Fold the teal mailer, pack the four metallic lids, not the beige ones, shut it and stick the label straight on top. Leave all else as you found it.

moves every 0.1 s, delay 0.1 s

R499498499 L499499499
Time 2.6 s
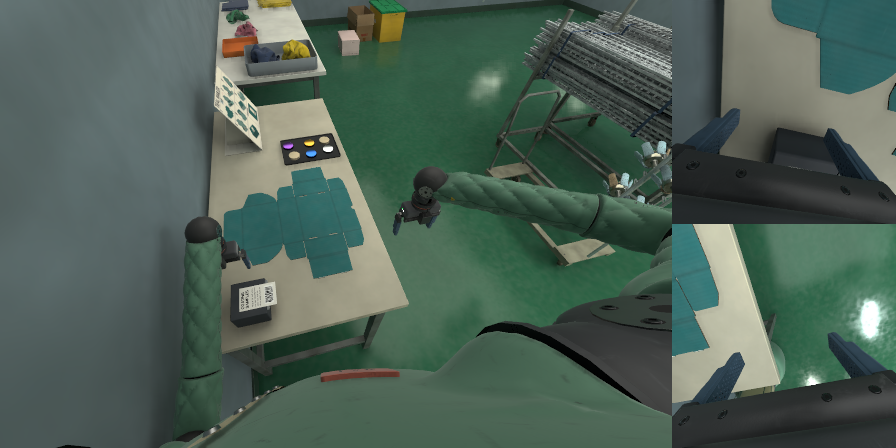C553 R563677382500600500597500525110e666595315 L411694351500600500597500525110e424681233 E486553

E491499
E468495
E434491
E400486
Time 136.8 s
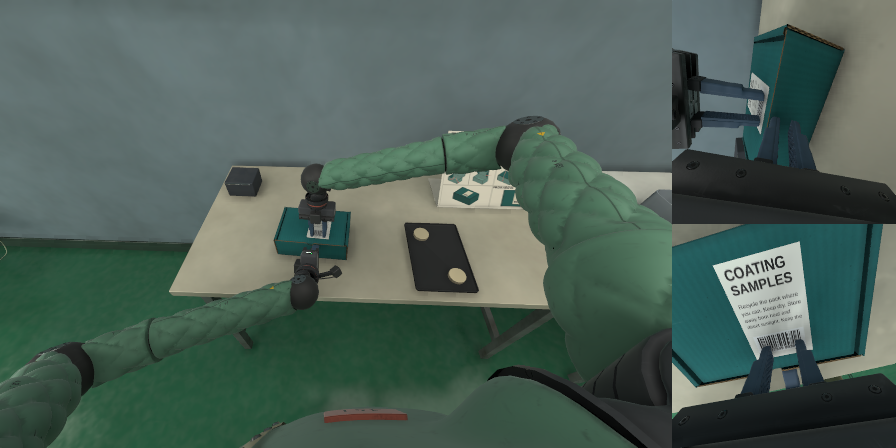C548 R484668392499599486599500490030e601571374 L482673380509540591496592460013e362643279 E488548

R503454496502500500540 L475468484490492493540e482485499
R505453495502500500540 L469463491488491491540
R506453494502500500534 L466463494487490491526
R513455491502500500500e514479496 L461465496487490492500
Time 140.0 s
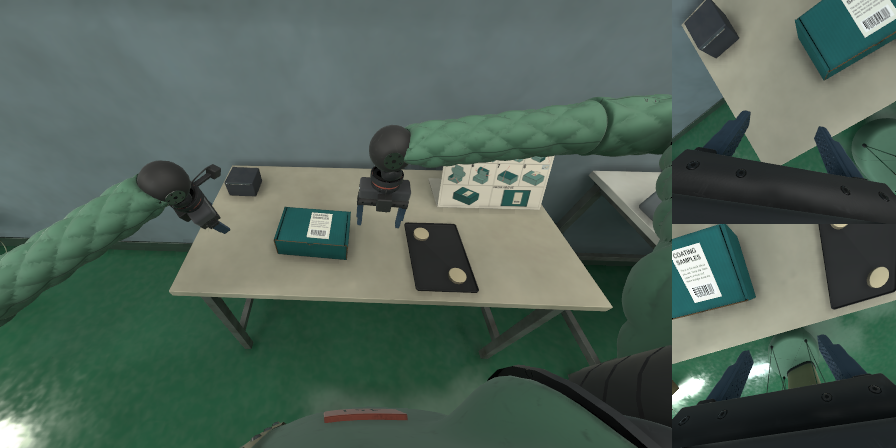C548 R526622364500600500600500490085e649546348 L417629376504591542564530429085e326606267 E488548

done
